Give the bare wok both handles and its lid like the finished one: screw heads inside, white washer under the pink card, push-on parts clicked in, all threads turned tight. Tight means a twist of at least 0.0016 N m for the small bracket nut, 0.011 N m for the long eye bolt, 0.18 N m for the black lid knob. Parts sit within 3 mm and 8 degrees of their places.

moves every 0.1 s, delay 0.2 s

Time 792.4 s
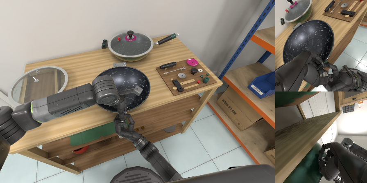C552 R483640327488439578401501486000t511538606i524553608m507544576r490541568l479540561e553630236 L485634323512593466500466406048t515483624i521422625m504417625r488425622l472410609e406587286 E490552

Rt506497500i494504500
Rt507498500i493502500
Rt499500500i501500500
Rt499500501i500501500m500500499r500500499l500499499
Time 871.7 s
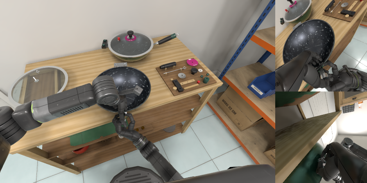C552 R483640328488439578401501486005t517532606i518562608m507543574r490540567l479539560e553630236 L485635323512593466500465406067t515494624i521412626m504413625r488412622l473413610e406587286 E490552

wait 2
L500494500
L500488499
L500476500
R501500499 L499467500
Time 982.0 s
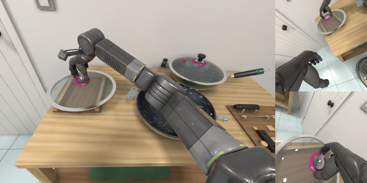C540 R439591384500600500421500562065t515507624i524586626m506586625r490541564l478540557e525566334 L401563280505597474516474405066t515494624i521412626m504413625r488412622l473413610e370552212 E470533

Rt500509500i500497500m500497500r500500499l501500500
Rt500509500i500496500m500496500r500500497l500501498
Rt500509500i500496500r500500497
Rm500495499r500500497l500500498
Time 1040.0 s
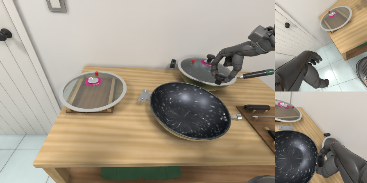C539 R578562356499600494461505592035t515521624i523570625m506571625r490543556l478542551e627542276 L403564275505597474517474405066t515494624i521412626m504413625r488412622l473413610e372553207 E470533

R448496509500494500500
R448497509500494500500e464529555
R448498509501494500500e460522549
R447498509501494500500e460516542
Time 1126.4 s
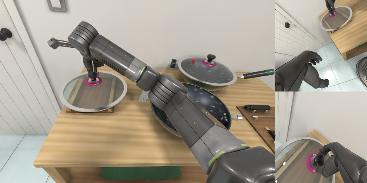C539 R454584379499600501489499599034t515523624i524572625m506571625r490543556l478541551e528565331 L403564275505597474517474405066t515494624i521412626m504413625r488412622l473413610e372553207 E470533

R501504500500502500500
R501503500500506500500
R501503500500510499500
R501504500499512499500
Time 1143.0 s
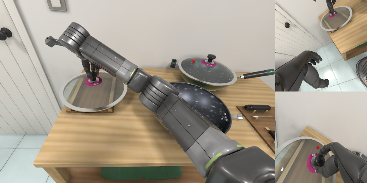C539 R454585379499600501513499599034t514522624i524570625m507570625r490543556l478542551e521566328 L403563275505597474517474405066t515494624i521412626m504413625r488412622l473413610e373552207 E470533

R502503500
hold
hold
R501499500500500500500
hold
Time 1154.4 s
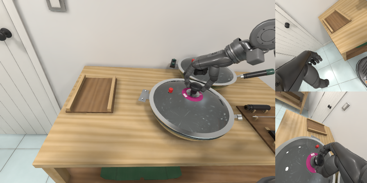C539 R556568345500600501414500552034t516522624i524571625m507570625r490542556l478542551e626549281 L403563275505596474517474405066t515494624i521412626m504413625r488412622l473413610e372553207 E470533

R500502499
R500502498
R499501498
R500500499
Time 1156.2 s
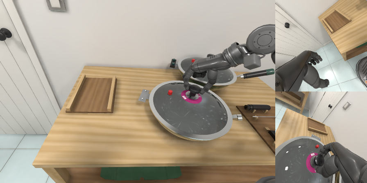C539 R556571345500600500414500551034t516522624i524571625m507570625r490542556l478542551e626548280 L403563275505596474517474405066t515494624i521412626m504413625r488412622l473413610e372553207 E470533

Rt500499500i500501500m500501500
Rt500499500i500502500m500502500
Rt500498500i500502500m500502500
Rt500493500i500507500m500507500r500499502l500499502
R499499499i499507500m500508500r500499504l500499503
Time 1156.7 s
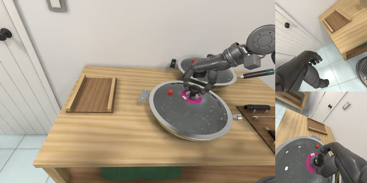C539 R556571346500600501414500551040t516519625i525574626m507572626r490542556l478542551e626548280 L403563275505597474517474405066t515494624i521412626m504413625r488412622l473413610e372553207 E470533

Ri499504500l500499504
Rt499499500r500499506l501499504
hold
Rr500499505
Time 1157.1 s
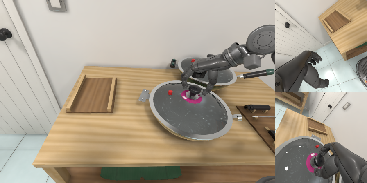C539 R556571346500600500414500551053t516513625i524581626m507580626r490541560l478541554e626548280 L403563275505597474517474405066t515494624i521412626m504413625r488412622l473413610e372553207 E470533

Rr500500502l500500502
Rr500500502
hold
Rl500500501
hold
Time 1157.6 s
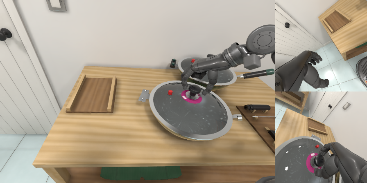C539 R556571346500600500414500551053t515513625i524581626m507581626r490540566l478540558e626548280 L403563275505597474517474405066t515494624i521412626m504413625r488412622l473413610e372553207 E470533

Rl501499501
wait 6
R500496500
R500491499
R499484499
R499480499
R499478500
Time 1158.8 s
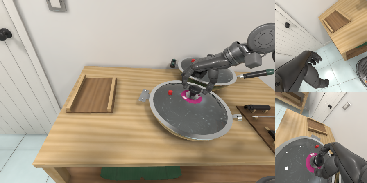C539 R557570346500600500414500551053t515513625i524581626m507581626r490540566l479539559e626548281 L403563275505597474517474405066t515494624i521412626m504413625r488412622l473413610e372553207 E470533

R500478500
R500482499
R500486499
R499492499
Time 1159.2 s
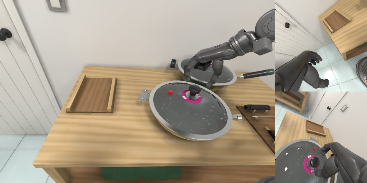C539 R556562346500600500414500551053t515513625i524580626m507581626r490540566l479539559e625549285 L403563275505597474517474405066t515494624i521412626m504413625r488412622l473413610e372553207 E470533

hold
hold
hold
B499499496
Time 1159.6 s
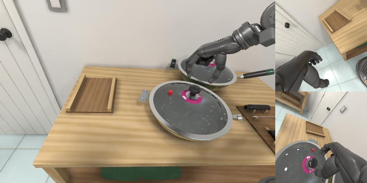C539 R557558346500600500414500551053t515513625i524580626m507581626r490540566l479539559e624550287 L403563275505597474517474405066t515494624i521412626m504413625r488412622l473413610e372553207 E470533

B496498486
B491495471
B487493457
B484491444
B481489435
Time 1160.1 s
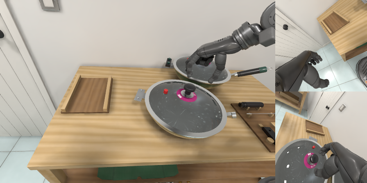C539 R561561346500600500415500553053t515513625i524580626m507581626r490540566l479539559e627552285 L405566279505596474515474405066t515494624i521412626m504413625r488412622l473413610e374555211 E470533

B479488430
B478489429
B479489431
B481490436
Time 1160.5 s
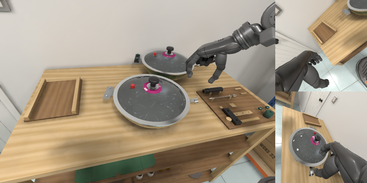C540 R566561346500600500416500555053t515513625i524580626m507581626r490540566l479539559e630552285 L409566282504597474513474404066t515494624i521412626m504413625r488412622l473413610e375555216 E470533

B484491445
B487493456
B491495470
B496498485
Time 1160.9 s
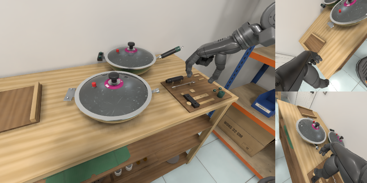C539 R561562345500600501415499553053t515513625i524580626m507581626r490540566l479539559e627554285 L406567278504597474515474405066t515494624i521412626m504413625r488412622l473413610e373557211 E470533

hold
hold
hold
hold
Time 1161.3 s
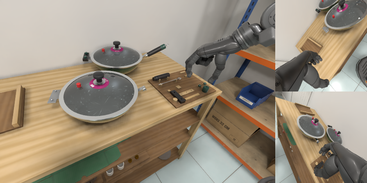C540 R557559341500600501414499552053t515513625i524580626m507581626r490540566l479539559e623550282 L403564272504597474516474405066t515494624i521412626m504413625r488412622l473413610e371553204 E470533

hold
hold
hold
hold
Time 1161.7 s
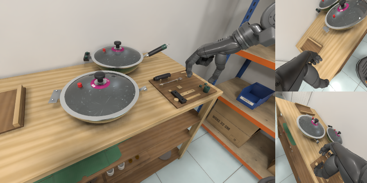C540 R557562347500600500415500553053t515513625i524580626m507581626r490540566l479539559e622553287 L402567281504597474514474405066t515494624i521412626m504413625r488412622l473413610e369556214 E470533

R500507507500504499500t500496500i500504500m499504500
R500516516500509498500t500491500i500509500m499509500
R501528527500514497500t500486500i500514500m500514500
R502535535501517498500t500483500i500516500m500516500
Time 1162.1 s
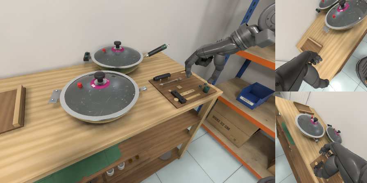C540 R557564349501600500418500557057t515511625i524583626m506583626r490540566l479539559e622553287 L401567281504597474514474405066t515494624i521412626m504413625r488412622l473413610e368556214 E470533

R502539538501519499500t500486499m500514499
R502538538500520501500i500507499
R502537537500520502500
R503537536501520502500i500502500
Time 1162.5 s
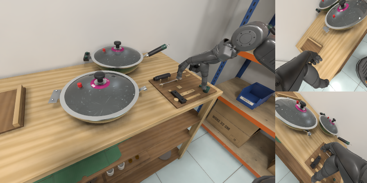C540 R559581366503600499437502577096t515491624i524601626m506603625r490540566l479539559e621554291 L401567281504597474514474405066t515494624i521412626m504413625r488412622l473413610e368556214 E470533

R502537528501517501500i500501500
R501534518501512501500
R500526508501506500500
R500517502501503500500
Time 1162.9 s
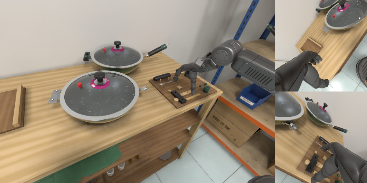C540 R560595377500600499455501589096t515490624i524604625m506604625r490540566l479539559e619556294 L401567281504597474514474405066t515494624i521412626m504413625r488412622l473413610e368556214 E470533

R500508499
R500502499501500500500
hold
hold
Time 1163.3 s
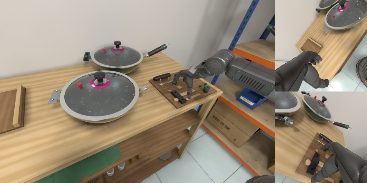C540 R560602378500600500459500591096t515490624i524603625m506604625r490540566l479539559e619556295 L401567281504597474514474405066t515494624i521412626m504413625r488412622l473413610e368556214 E470533

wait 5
R499503499
R499509499
R499514499
R499515499
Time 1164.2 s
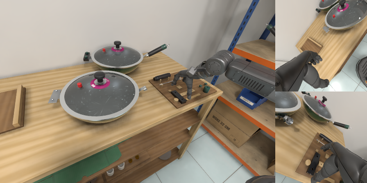C540 R560603378500600500459500591096t515490624i524603625m506604625r490540566l479539559e619556295 L401567281504597474514474405066t515494624i521412626m504413625r488412622l473413610e368556214 E470533

R499513499
R500510498
R501505497
R502502494
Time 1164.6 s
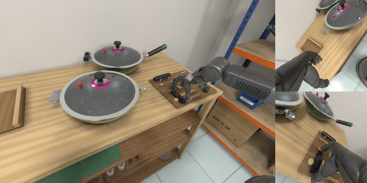C540 R560609378500600500458500591096t515490624i524603625m506604625r490540566l479539559e619556295 L401567281504597474514474405066t515494624i521412626m504413625r488412622l473413610e368556214 E470533

R502501493
R502501494
R501501496
R501501497
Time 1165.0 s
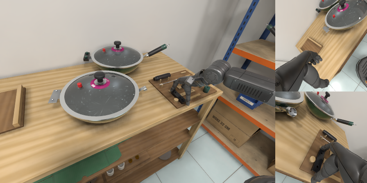C540 R561611376500600500458500591096t515490624i524604625m506604625r490540566l479539559e620555293 L401567281504597474514474405066t515494624i521412626m504413625r488412622l473413610e368556214 E470533

R501501498
hold
hold
hold
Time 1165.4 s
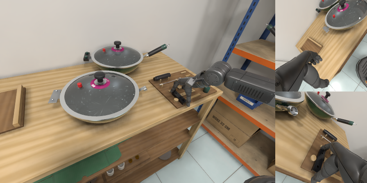C540 R561611376500600500458500591096t515490624i524604625m506604625r490540566l479539559e620555293 L401567281504597474514474405066t515494624i521412626m504413625r488412622l473413610e368556214 E470533

hold
Rt500506500m500494500
Ri499500500
Rt500506500m500494500
Rt500506500m500494500
Rt500507500m500494500
Rt500505501i500497501m500498501
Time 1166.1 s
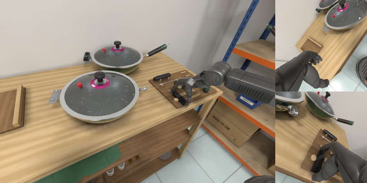C540 R561611376500600500458500591090t515497624i524604625m506599625r490540566l479539559e620555293 L401567281504597474514474405066t515494624i521412626m504413625r488412622l473413610e368556214 E470533

Rt500510502i500494502m500495501r500500498l500500498
Rt500515501i500492502m500491500r500500497
Rt500515501m500490500r500500497l501500497
Rr500500497
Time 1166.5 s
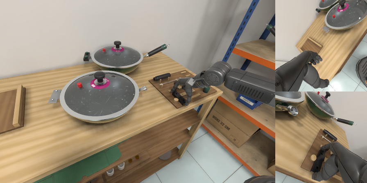C540 R561611376500600500458500591087t515499625i524603625m506599625r490540566l479539559e620555293 L401567281504597474514474405066t515494624i521412626m504413625r488412622l473413610e368556214 E470533

Ri500497501m500490500r500500497l501501498
Rr500500497l500500498
Rr500500497l500500498
hold
